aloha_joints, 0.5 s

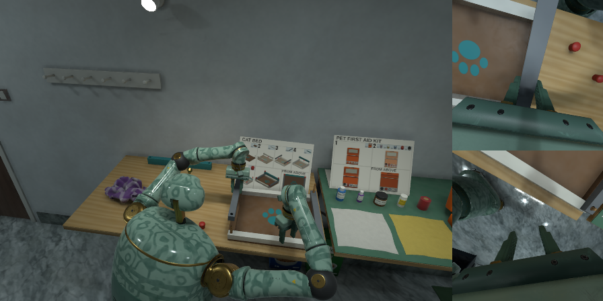R joints 157 66 -99 114 -117 144 -74, 454 -320 978, 0 -1 -100, 94 -35 0, 46. L joints 139 10 -93 68 -104 128 -135, 579 25 961, -14 -6 -99, -49 87 2, 29. Torso joints 93. Base. Camera -308 -621 1834, 67 54 -51, 63 -78 0
[2.422, 0.170, -1.615, 1.182, -1.813, 2.228, -2.350, 0.27, 2.743, 1.148, -1.722, 1.998, -2.039, 2.516, -1.288, 0.42, 0.093, 0.000, 0.000, 0.000]

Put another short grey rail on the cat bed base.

[2.378, 0.192, -1.596, 1.237, -1.812, 2.185, -2.291, 0.00, 2.744, 1.148, -1.722, 1.999, -2.039, 2.517, -1.289, 0.42, 0.093, 0.000, 0.000, -0.001]
